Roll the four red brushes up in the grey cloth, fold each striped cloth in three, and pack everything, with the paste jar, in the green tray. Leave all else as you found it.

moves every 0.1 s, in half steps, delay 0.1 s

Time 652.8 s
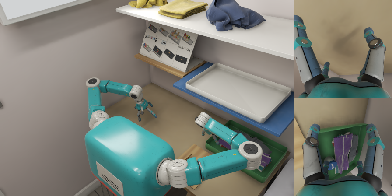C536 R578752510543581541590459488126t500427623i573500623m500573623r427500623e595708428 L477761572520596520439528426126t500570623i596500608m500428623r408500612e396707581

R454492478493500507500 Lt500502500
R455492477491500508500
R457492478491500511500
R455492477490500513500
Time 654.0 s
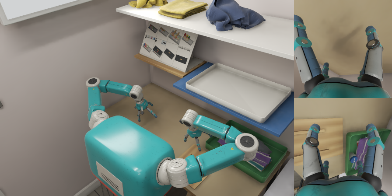C536 R552750496525594525597475494126t500427623i573500623m500573623r427500623e593703436 L477761572521596520439528426126t500572624i596500608m500427623r408500612e396707581

hold
hold
hold
hold
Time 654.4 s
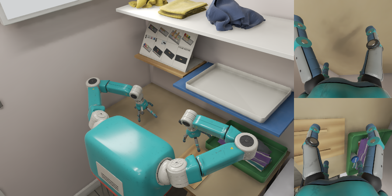C536 R552750496525594524597476494126t500427623i573500623m500573623r427500623e593703436 L477761572520596520439528426126t500572624i596500608m500427623r408500612e396707581

hold
hold
hold
hold
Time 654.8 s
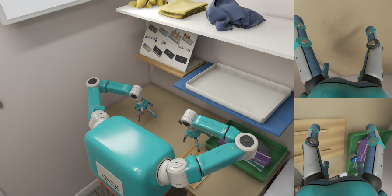C536 R552750496525594524597476494126t500427623i573500623m500573623r427500623e593703436 L477761572520596520439528426126t500572624i596500608m500427623r408500612e396707581

hold
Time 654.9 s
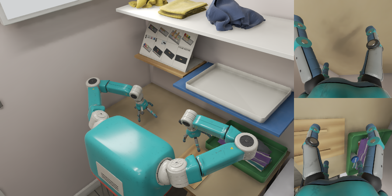C536 R552750496525594524597476494126t500427623i573500623m500573623r427500623e593703436 L477761572520596520439528426126t500572624i596500608m500427623r408500612e396707581

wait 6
Lr498500498
hold
hold
Lr498500498
hold
hold
Lr496500497
hold
hold
Lr497500497
Lr497500497
Lr497500497
done
